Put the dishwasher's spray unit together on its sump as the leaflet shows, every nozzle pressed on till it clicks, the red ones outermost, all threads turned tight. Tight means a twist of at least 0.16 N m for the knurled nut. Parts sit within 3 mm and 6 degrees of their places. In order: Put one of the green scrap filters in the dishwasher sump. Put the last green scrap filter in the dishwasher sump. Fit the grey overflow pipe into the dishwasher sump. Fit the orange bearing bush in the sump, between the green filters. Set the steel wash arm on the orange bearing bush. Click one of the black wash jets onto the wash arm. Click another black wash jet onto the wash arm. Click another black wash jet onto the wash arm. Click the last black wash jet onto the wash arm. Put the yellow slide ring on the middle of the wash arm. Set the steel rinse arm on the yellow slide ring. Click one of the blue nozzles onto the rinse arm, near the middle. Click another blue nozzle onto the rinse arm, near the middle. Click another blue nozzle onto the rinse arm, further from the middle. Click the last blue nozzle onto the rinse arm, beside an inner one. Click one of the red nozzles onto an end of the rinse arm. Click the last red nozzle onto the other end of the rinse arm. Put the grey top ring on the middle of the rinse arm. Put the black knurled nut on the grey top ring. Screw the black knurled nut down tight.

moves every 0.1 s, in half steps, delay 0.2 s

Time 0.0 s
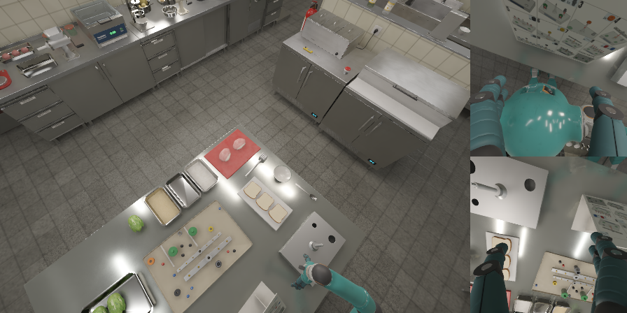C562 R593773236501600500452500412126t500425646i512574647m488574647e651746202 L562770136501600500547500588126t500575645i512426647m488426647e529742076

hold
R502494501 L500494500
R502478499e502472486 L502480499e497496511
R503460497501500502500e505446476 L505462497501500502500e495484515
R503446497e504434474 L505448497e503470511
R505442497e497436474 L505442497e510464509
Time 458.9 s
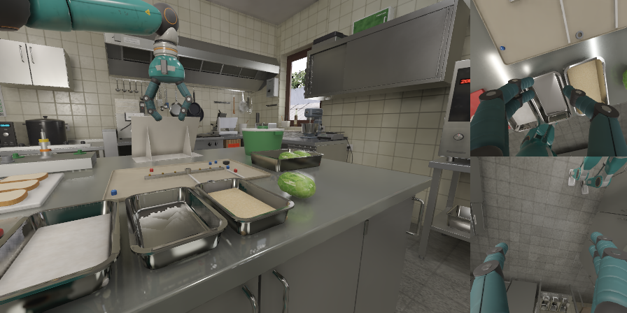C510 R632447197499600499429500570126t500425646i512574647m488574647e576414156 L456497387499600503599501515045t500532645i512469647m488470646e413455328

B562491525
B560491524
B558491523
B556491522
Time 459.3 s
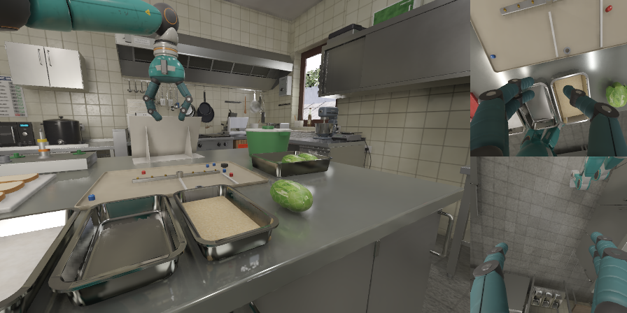C509 R631445196499600499429500571126t500425646i512574647m488574647e577411158 L454494387498600503599501515045t500532645i512469647m488470646e413453328

B553492521
B550493520
B547493518
B544493517
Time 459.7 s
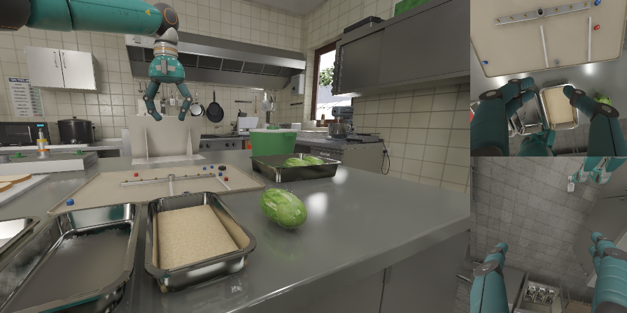C510 R629446195499600499430500571126t500425646i512574647m488574647e575413157 L455496388498600503599501514045t500532645i512469647m488470646e412454329

B541493516
B537494515
B534495514
B531495512
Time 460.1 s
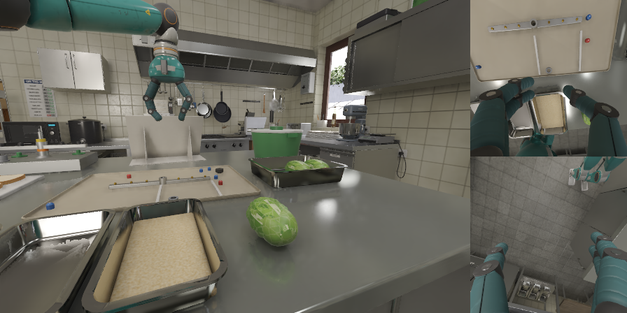C510 R633446196499600499428500570126t500425646i512574647m488574647e578413154 L455496385498600503599501516045t500532645i512469647m488470646e412454325

B527496511
B523496509
B520497508
B516497506
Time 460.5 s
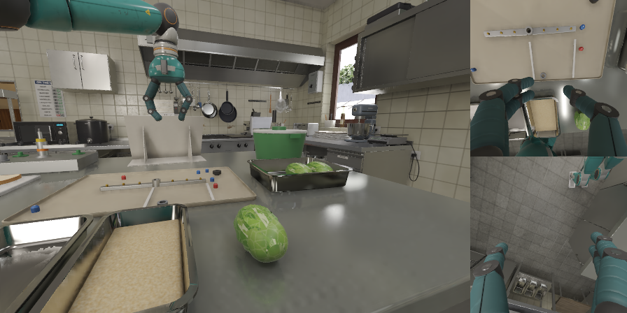C510 R630446197499600499429500571126t500425646i512574647m488574647e574413156 L454496388498600503599501515045t500532645i512469647m488470646e410454328

B512498505
B508499504
B505499502
hold
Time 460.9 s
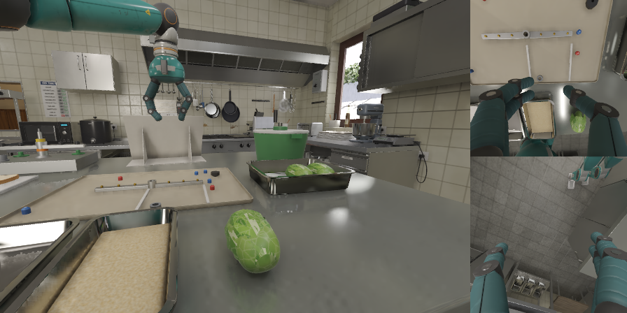C511 R629448194499600499430500571126t500425646i512574647m488574647e572414153 L454498387498600503599501514045t500532645i512469647m488470646e410456327

hold
hold
hold
hold
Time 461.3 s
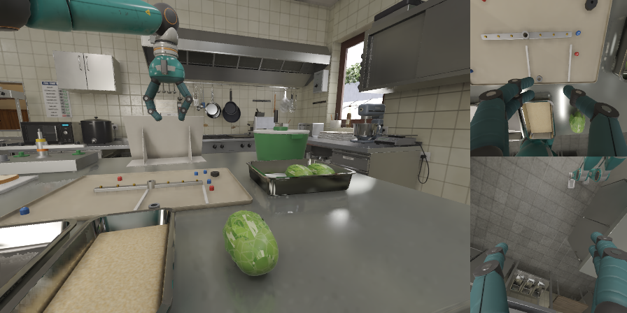C509 R628446196499600499429500571126t500425646i512574647m488574647e572413155 L452496387498600503599501515045t500532645i512469647m488470646e409454327

hold
hold
hold
L492494506500492500500t500499500i500501500
L484490514500484500500t500495499i500504499m500503500
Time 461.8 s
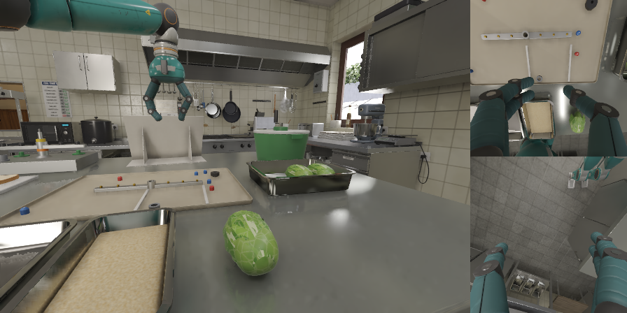C509 R628446196499600499429500571126t500425646i512574647m488574647e572413155 L452496387498600503599501515045t500532645i512469647m488470646e409454327

L478500522500476498500t500498500i500502500m500501500
L476518524502468498500t500494499i500505499m500504499
L474530524502464500500t500501501i500500501m500500501
L474532524502462500500
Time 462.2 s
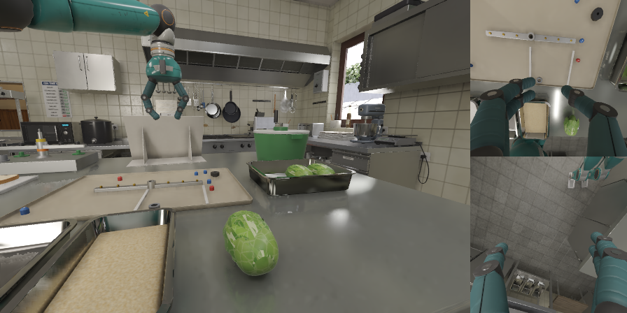C509 R628446196499600499429500571126t500425646i512574647m488574647e572413155 L448495390499600503596500529040t500529645i512472646m488471646e410454328

L476534522502464498500m500499501
L478534522502464498500t500501500
L476534520500462498500
L478536520500462498500
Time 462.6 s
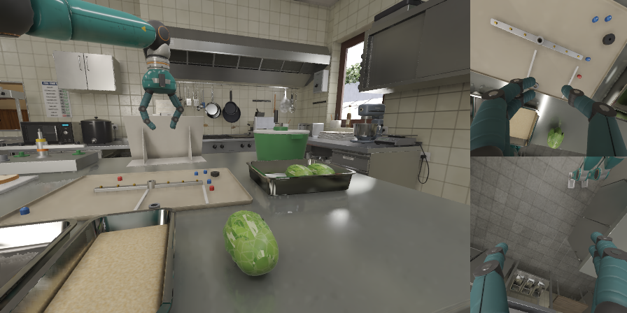C509 R628446196499600499429500571126t500425646i512574647m488574647e572413155 L443503395499600504584499554041t500529646i512472647m488471647e409456328

L478536520502464498500
L478536520502464498500
L478536518502464498500
L480538518502464498500
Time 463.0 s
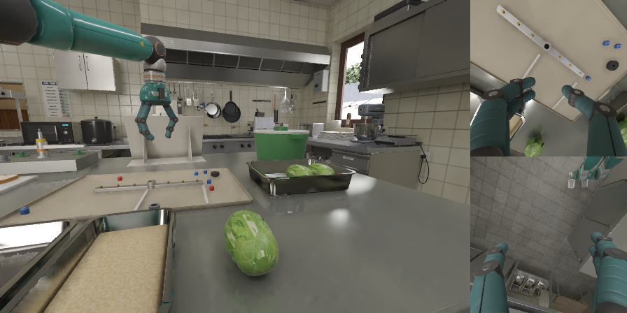C509 R628446196499600499429500571126t500425646i512574647m488574647e572413155 L439509399499600504569498573041t500529645i512471647m488471647e410458329

L480538518502464498500
L480538516502462498500
L480538516502462498500
L480540516500464498500
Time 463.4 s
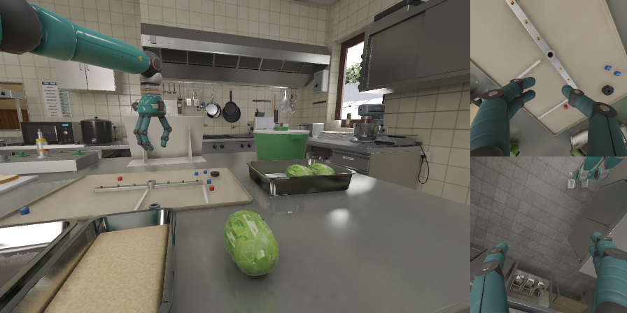C509 R628446196499600499429500571126t500425646i512574647m488574647e572413155 L433518403499600505543496590041t500529645i512471647m488471647e410461329

L482540516500464498500
L482540516502464498500
L482540514502464498500
L482540512500464498500
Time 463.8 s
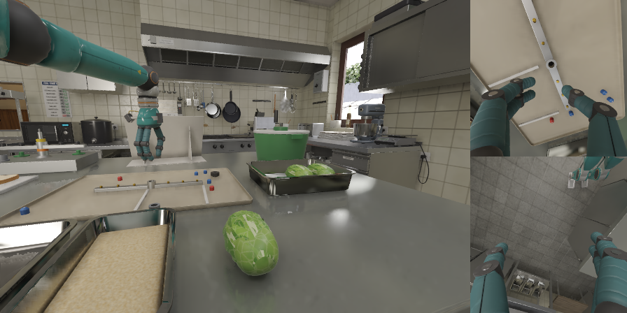C509 R628446196499600499429500571126t500425646i512574647m488574647e572413155 L430526406499600506520495598041t500529645i512471647m488471647e412465331

L484542512500464498500
L486542510502466498500
L490540508502472498500
L494534506500482498500
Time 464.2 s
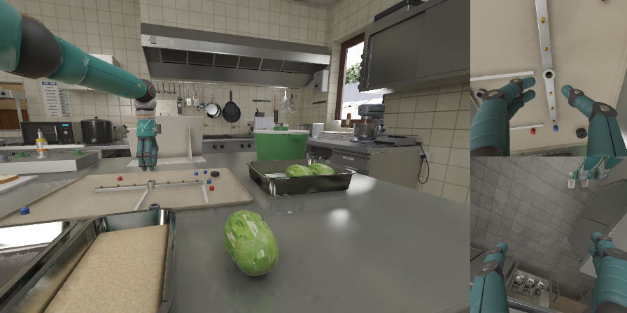C509 R628446196499600499429500571126t500425646i512574647m488574647e572413155 L425536410499600506489494599041t500529645i512471647m488471647e414470332

L498520502500492500500
L500506500
hold
hold
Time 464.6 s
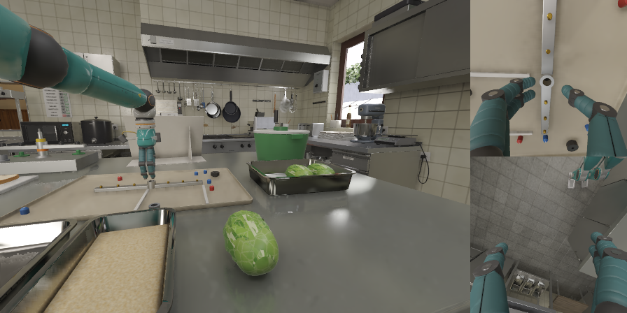C509 R628446196499600499429500571126t500425646i512574647m488574647e572413155 L424541410499600507478493597041t500529645i512471647m488471647e416474333

L500512500
L502526500
L502536500
L502536500
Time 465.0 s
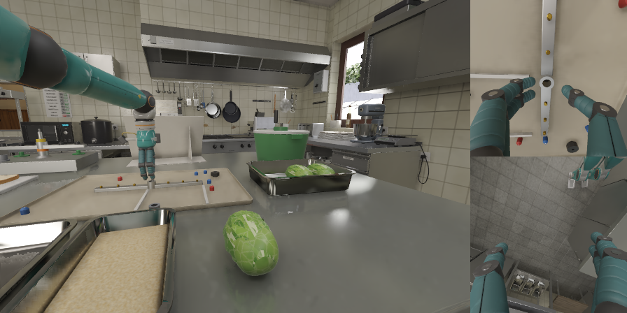C509 R628446196499600499429500571126t500425646i512574647m488574647e572413155 L424543410499600507478493597041t500529645i512471647m488471647e416474333

L502528500
L500518500
hold
L500502500
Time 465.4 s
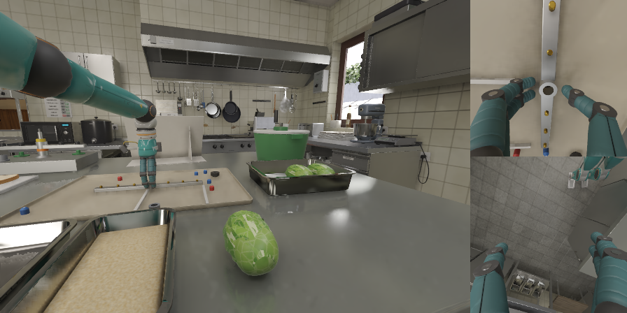C509 R628446196499600499429500571126t500425646i512574647m488574647e572413155 L424550410499600507478493597041t500529645i512471647m488471647e417478333

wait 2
Lt500495500i500506500m500506500
hold
Lt500495500i500506500
Lt500495500i500506500m500506500
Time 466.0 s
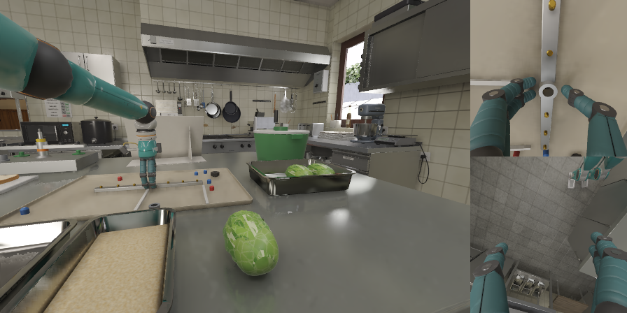C509 R628446196499600499429500571126t500425646i512574647m488574647e572413155 L424550410499600507478493597037t500527645i512474647m488473647e417478333

Lt500495500i500506500m500506500
Lt500495500i500506500m500506500
Lt500495500i500501500m500506500
Lt500497499i500503499m500503499
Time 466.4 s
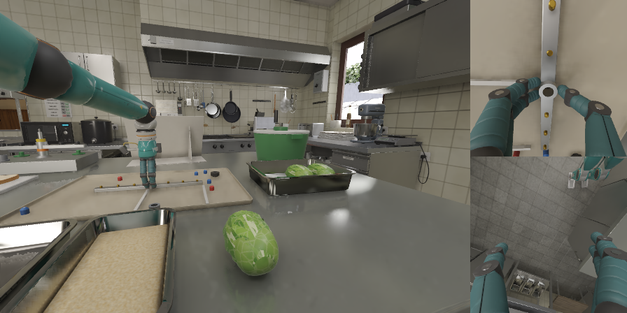C509 R628446196499600499429500571126t500425646i512574647m488574647e572413155 L424550410499600507478493597024t500522646i512480647m488480647e417478333

Lt500492497i500508497m500507497
Lt500486494i500512495m500511495
Lt500485494i500513495m500512495
Lt500485494
hold
Lm500510497
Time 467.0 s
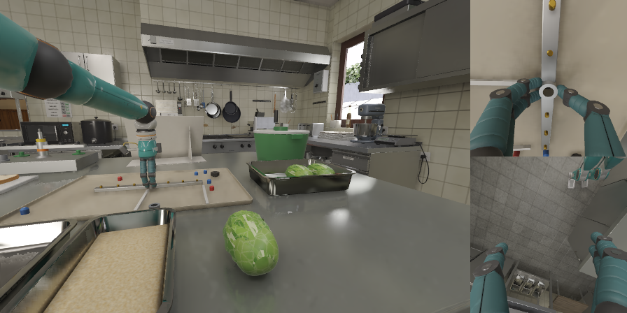C509 R628446196499600499429500571126t500425646i512574647m488574647e572413155 L424550410499600507478493597020t500520645i512482646m488483646e417478333

L500498500i500511497
L500488500
L500472500
L500452500
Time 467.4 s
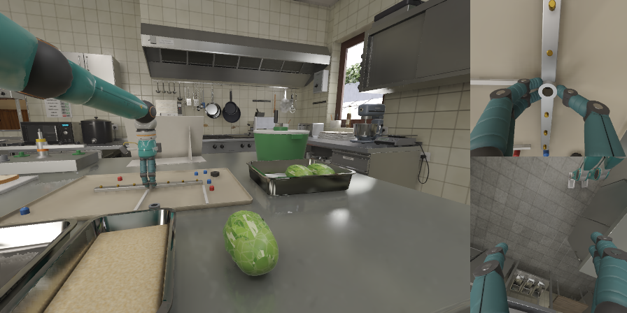C509 R628446196499600499429500571126t500425646i512574647m488574647e572413155 L424550410499600507478493597019t500519645i512483646m488483646e417478334

L500430498
L500412494
L500402490
L500400488
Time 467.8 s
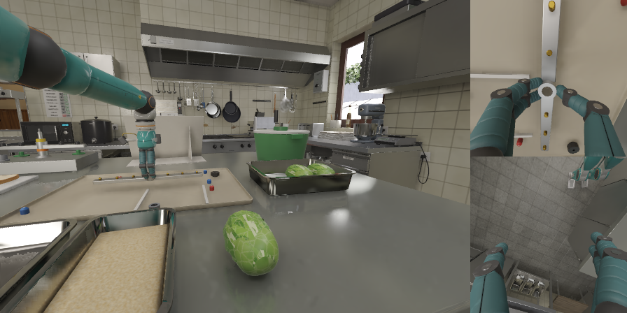C509 R628446196499600499429500571126t500425646i512574647m488574647e572413155 L425541410499600507478493597019t500519645i512483647m488483646e415473333

L500400488
L500400488
L502402488
L500402488
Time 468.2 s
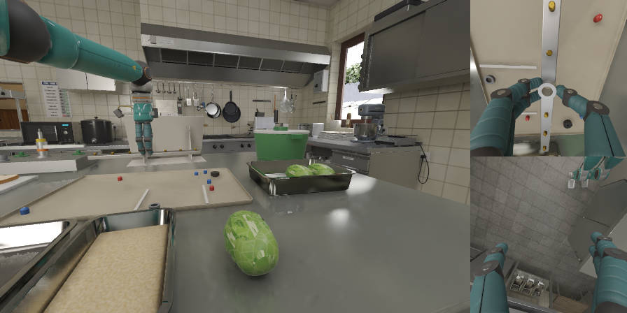C509 R628446196499600499429500571126t500425646i512574647m488574647e572413155 L425519408499600507478493597018t500519645i512483647m488483646e412463330

L500400490
L502400490
L504424490
L502466494
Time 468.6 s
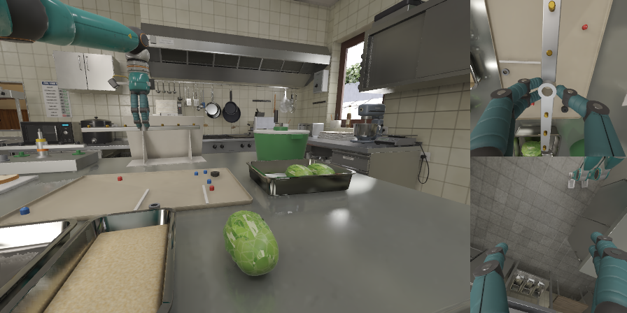C509 R628446196499600499429500571126t500425646i512574647m488574647e572413155 L425498406499600507478493597018t500519645i512483647m488483646e414456330

hold
hold
L500500500
hold
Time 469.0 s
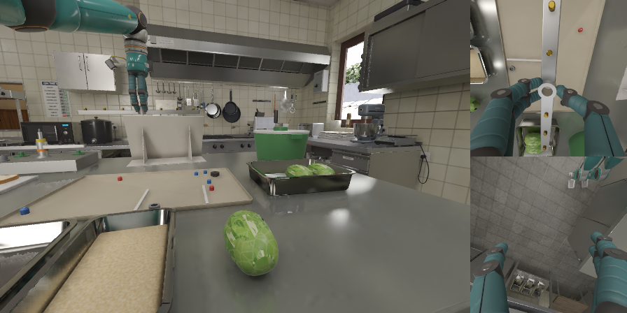C509 R628446196499600499429500571126t500425646i512574647m488574647e572413155 L425488405499600507478493597018t500519645i512483647m488483646e417453330

hold
L500498500 B498500499
B495501498
B490503497
B486504496
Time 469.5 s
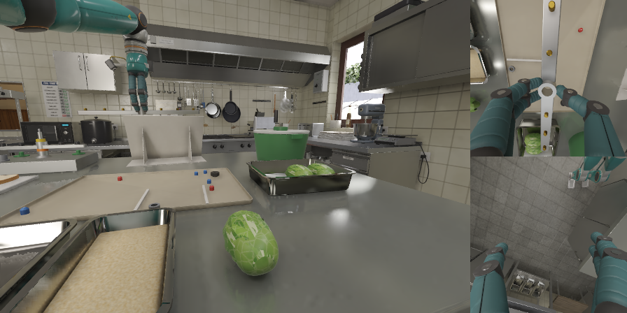C509 R628446196499600499429500571126t500425646i512574647m488574647e572413154 L425488405499600507478493597018t500519645i512483647m488483646e417453330

B482504495
B479505493
B475506492
B472507490
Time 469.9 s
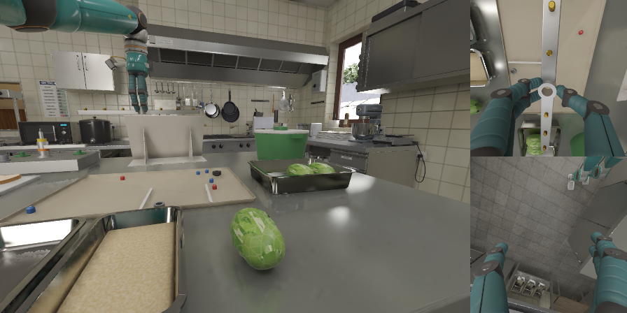C510 R628447193499600499430500571126t500425646i512574647m488574647e571414152 L427489404499600507479493598018t500519645i512483647m488483646e418454330

B468508489
B464510488
B461510488
B458511487
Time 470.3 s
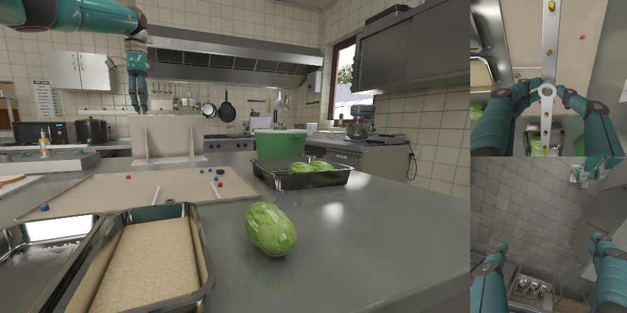C510 R625449197499600499430500571126t500425646i512574647m488574647e568416156 L423491407499600507479493597018t500519645i512483647m488483646e414456333

B454512485
B451513484
B449513483
B446514482
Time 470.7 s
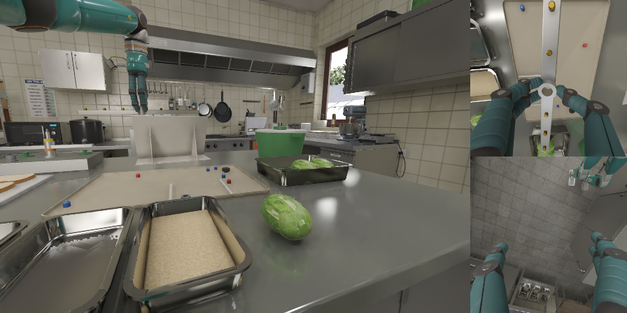C510 R629445194499600499429500571126t500425646i512574647m488574647e572412152 L426487402499600507478493597018t500519645i512483647m488483646e417452328

B443515481
B441515481
B439516480
B436517479
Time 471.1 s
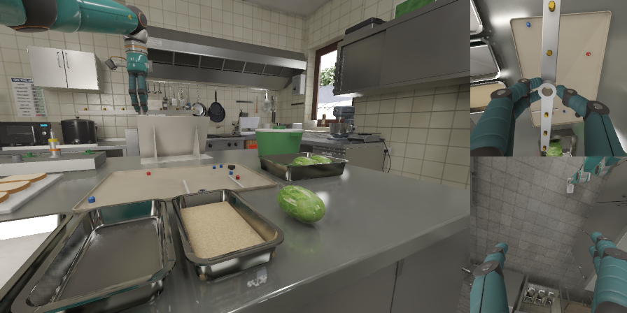C510 R629449192499600499429500571126t500425646i512574647m488574647e572416151 L426491402499600507478493597018t500519645i512483647m488483646e417456327

B434517479
B433517478
B432518478
B430519477
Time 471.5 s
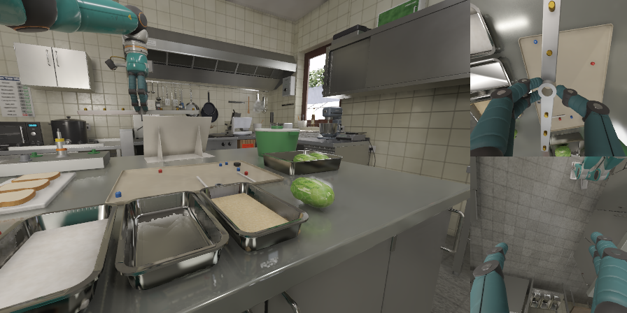C510 R626446192499600499430500572126t500425646i512574647m488574647e569413151 L426488404499600507479493598018t500519645i512483647m488483646e417453329

B429519477
B428519476
B427520476
Li500512496 B426520476
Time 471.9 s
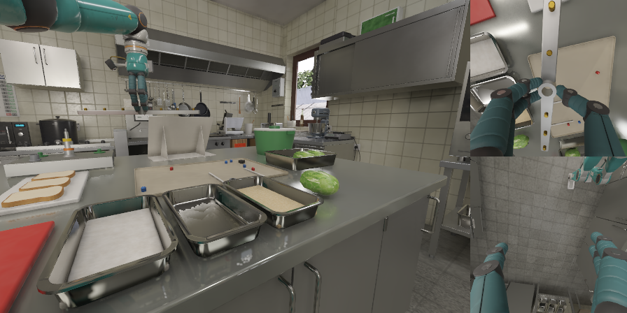C510 R627445194499600499430500571126t500425646i512574647m488574647e571412153 L426487405499600507479493598018t500519645i512483647m488483646e417453331

B426520476
B426519476
B426519476
B427520476
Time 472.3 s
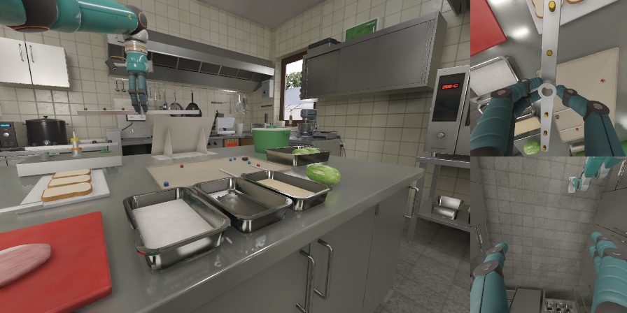C509 R626444188499600499430500572126t500425646i512574647m488574647e570411147 L426486399499600507479493598018t500519645i512483647m488483646e417452325

B427520476
B428519476
B429519477
B430519477
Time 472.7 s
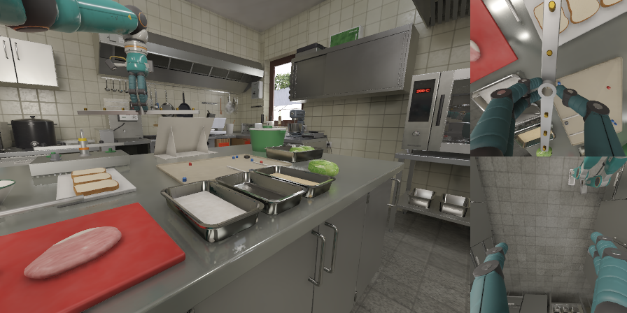C511 R624447189499600499431500572126t500425646i512574647m488574647e567414149 L426489402499600507480493598018t500519645i512483647m488483646e416454328

B431518478
B433517478
B435517479
B437517479
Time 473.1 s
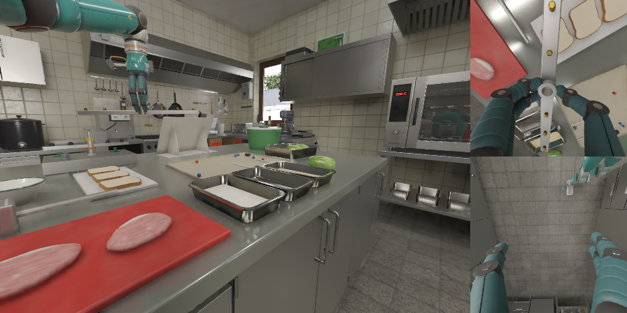C510 R626444192499600499429500571126t500425646i512574647m488574647e570411151 L423486401499600507478493597018t500519645i512483647m488483646e414451327

B438516480
B441516480
B443515481
B446514482
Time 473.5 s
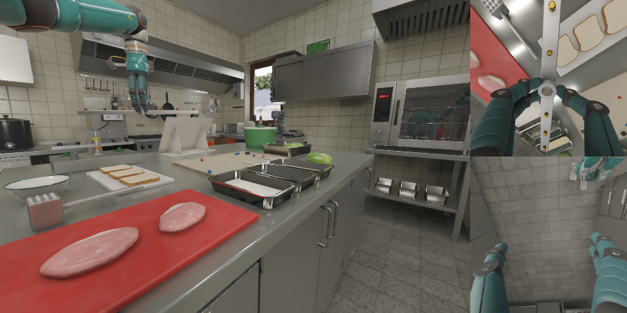C511 R627446191499600499431500573126t500425646i512574647m488574647e567413150 L430488406499600507481493598018t500519645i512483647m488483646e418453331

B449513484
B452513485
B454512485
B457511486
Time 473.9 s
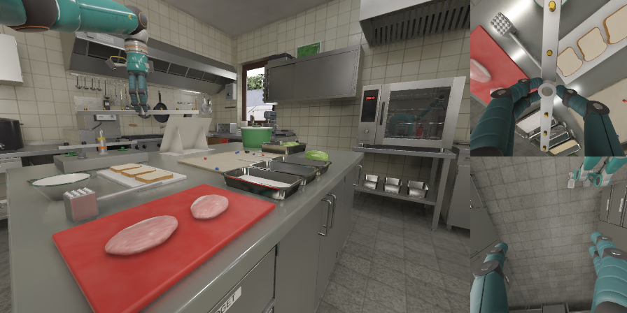C510 R630446194499600499429500571126t500425646i512574647m488574647e571413151 L427488403499600507478493597018t500519645i512483647m488483646e417453328

B461510487
B465509488
B468508489
B471507491
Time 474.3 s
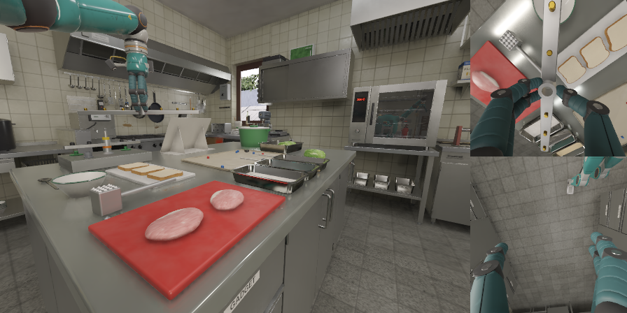C509 R629446195499600499429500570126t500425646i512574647m488574647e571413152 L425488403499600507478493597018t500519645i512483647m488483646e416453328

B475506492
B479505493
B483504494
B486503496
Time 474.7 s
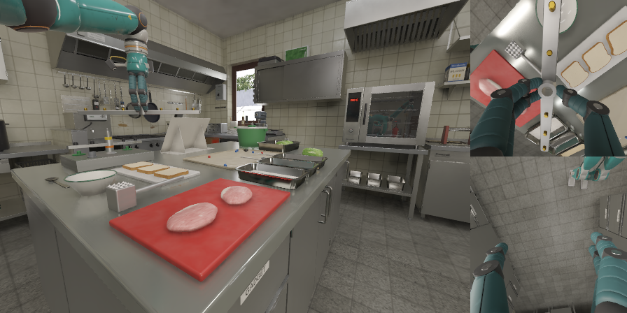C510 R627444193499600499430500572126t500425646i512574647m488574647e570411153 L426486405499600507479493598018t500519645i512483647m488483646e417452331

B490503497
B494502498
hold
B500501500
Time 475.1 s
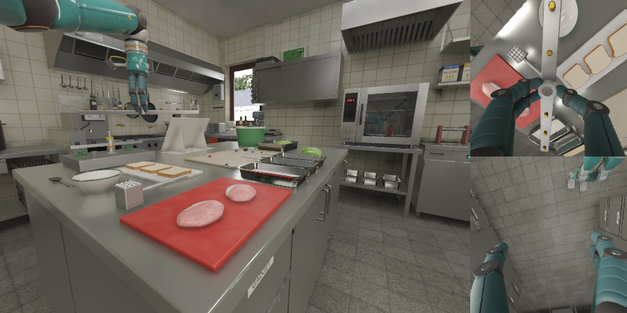C510 R630446196499600499429500571126t500425646i512574647m488574647e574413154 L426488404499600507478493597018t500519645i512483647m488483646e418453330

B500502500
B499504500
B498507499
B498509499
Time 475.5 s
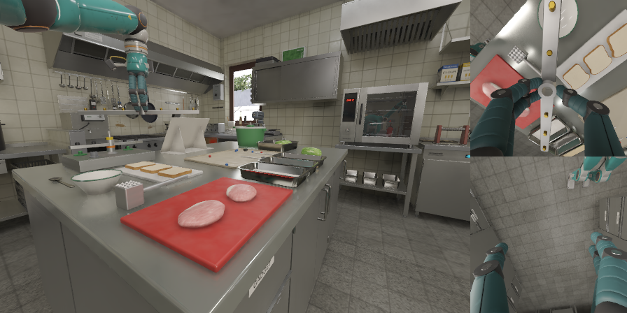C510 R630448196499600499429500571126t500425646i512574647m488574647e573414155 L426489405499600507478493597018t500519645i512483647m488483646e418455330

B497510499
B497512499
B497514498
B496515498
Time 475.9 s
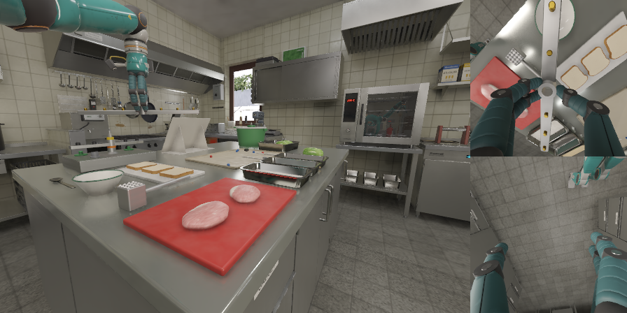C509 R629445196499600499429500571126t500425646i512574647m488574647e573412155 L426487405499600507478493597018t500519645i512483647m488483646e418452331

B496517498
B495519497
B495520497
B495522497
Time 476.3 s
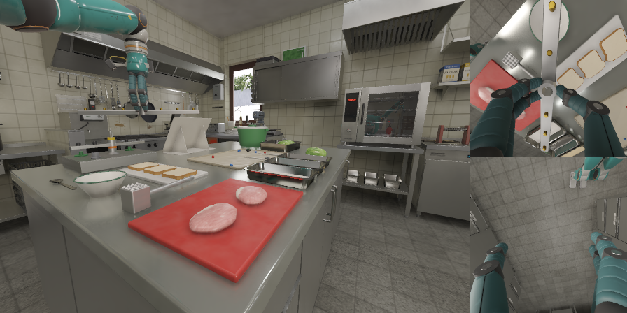C509 R630445195499600499429500571126t500425646i512574647m488574647e574412154 L427487404499600507478493597018t500519645i512483647m488483646e418453330

B494523497
B494525497
B494526497
B493528497
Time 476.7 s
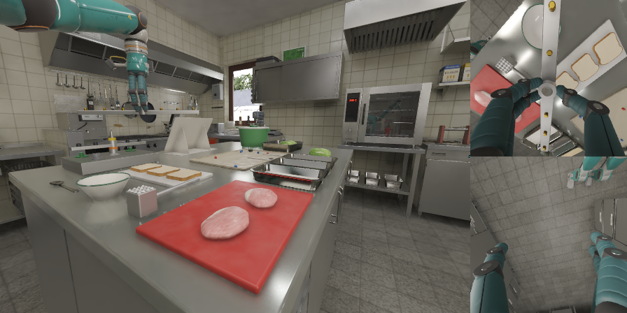C510 R628447194499600499430500571126t500425646i512574647m488574647e572414153 L426489403499600507478493597018t500519645i512483647m488483646e417454329

B493529496
B493530496
B492531496
B492533496
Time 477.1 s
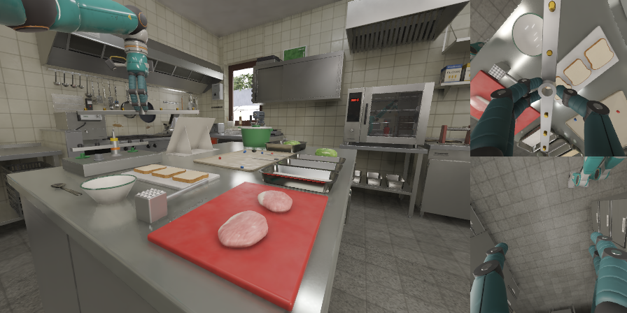C510 R629447195499600499430500571126t500425646i512574647m488574647e572414155 L427489405499600507479493597018t500519645i512483647m488483646e418454331

B492534496
B492535496
B491535496
B491536495
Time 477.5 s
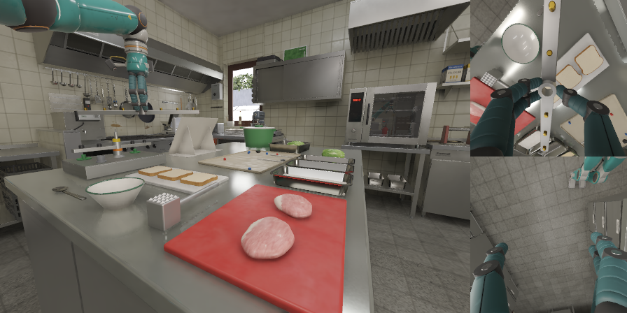C510 R628446194499600499430500571126t500425646i512574647m488574647e572413154 L426488405499600507479493597018t500519645i512483647m488483646e418453331

B491537495
B491538495
B491539495
B490540495
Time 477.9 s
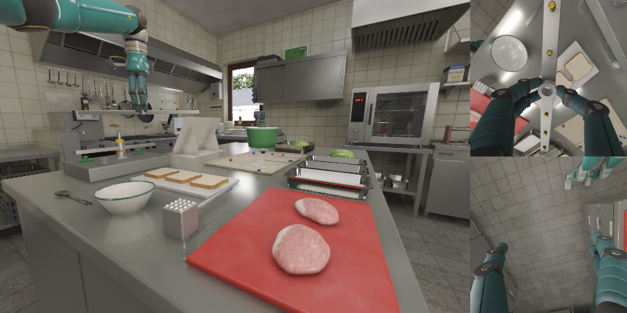C510 R626445194499600499431500572126t500425646i512574647m488574647e569412154 L426487406499600507480493598018t500519645i512483647m488483646e417453332

B490540495
B490540495
B490540495
Lt500487495i500513495 B490541495
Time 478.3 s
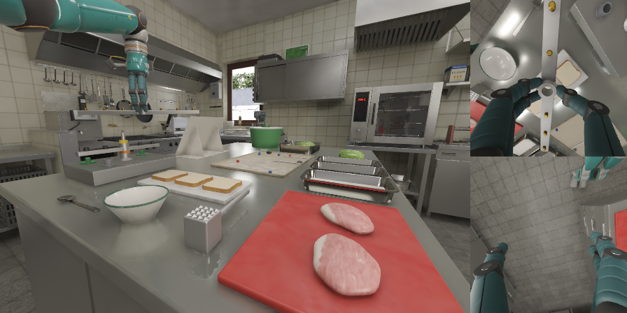C510 R632448196499600499428500570126t500425646i512574647m488574647e574415155 L425490402499600507477493597018t500519645i512483647m488483646e416455329

B490541495
B490541495
B490541495
B490541495
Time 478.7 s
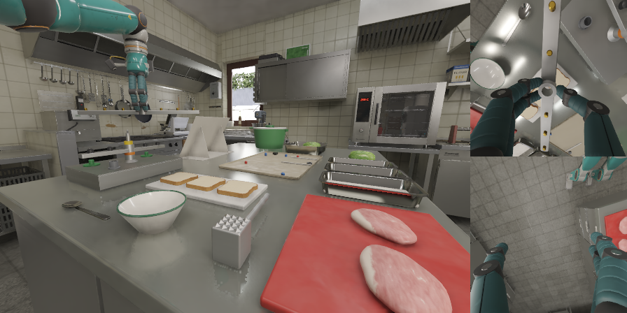C510 R628446198499600499429500570126t500425646i512574647m488574647e572413156 L424488406499600507478493597018t500519645i512483647m488483646e416454331

B490541495
B490541495
B491541495
B491540495
